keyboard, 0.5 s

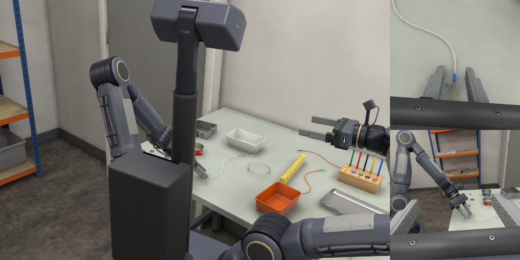R 353 434 996, -84 7 53, 53 3 84, 110. L 72 745 1221, 69 71 15, 21 0 -98, 31. Base. Camera 768, 2 42 91, 100 -5 0

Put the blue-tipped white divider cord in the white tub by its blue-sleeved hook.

L> d2 f11
